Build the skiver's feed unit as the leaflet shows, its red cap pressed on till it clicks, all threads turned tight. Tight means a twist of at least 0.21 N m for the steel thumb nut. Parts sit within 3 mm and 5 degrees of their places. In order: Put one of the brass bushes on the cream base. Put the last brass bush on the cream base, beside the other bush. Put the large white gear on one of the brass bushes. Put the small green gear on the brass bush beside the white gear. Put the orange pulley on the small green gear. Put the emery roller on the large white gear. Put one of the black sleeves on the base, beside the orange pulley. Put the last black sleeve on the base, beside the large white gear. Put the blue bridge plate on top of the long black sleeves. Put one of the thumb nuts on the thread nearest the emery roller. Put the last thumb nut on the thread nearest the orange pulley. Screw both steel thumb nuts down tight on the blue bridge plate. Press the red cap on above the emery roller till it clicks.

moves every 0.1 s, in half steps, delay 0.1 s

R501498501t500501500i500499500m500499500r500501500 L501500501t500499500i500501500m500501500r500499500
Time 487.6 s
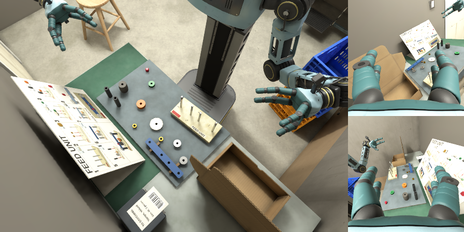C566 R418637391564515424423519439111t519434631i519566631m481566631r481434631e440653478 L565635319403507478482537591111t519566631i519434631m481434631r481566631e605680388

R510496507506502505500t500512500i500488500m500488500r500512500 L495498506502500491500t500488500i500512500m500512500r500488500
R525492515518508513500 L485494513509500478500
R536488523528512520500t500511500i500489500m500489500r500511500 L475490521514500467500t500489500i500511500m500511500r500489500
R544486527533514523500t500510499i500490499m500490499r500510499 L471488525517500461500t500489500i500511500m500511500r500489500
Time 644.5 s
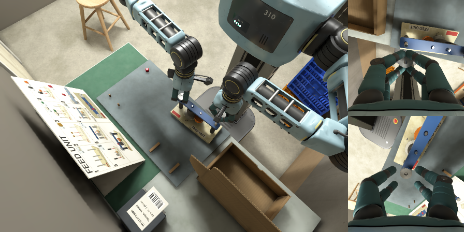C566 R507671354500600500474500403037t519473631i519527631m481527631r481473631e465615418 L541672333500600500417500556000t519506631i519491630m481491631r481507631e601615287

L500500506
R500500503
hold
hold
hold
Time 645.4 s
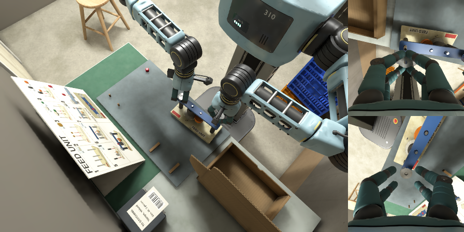C566 R507672354500600500474500403037t519473631i519527631m481527631r481473631e465615418 L539672331500600500417500556000t519506631i519492630m481491631r481507631e601615287

L488502481
L494504492
L497506497
L500510500
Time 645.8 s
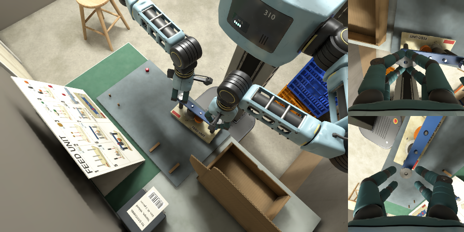C566 R507672354500600500474500403037t519473631i519527631m481527631r481473631e465615418 L536673328500600500417500556000t519506631i519492630m481491631r481507631e601615286

L501512501
L501514501
hold
hold
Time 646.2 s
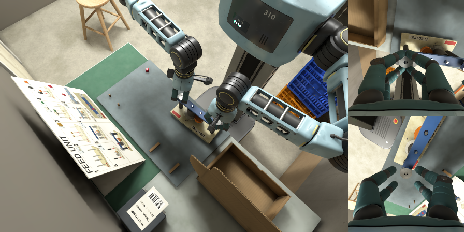C566 R507672354500600500474500403037t519473631i519527631m481527631r481473631e465615418 L536675327500600500417500556000t519506631i519491630m481491631r481507631e601616287

hold
hold
L500504503
L500510503
hold
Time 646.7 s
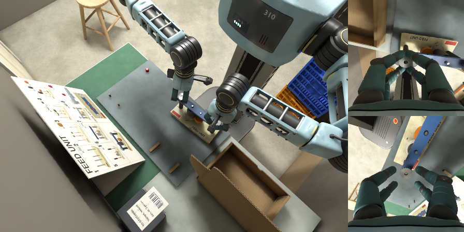C566 R507672354500600500474500403037t519473631i519527631m481527631r481473631e465615418 L536676327500600500417500556000t519506631i519491630m481491631r481507631e601616287

L501506501
hold
hold
hold
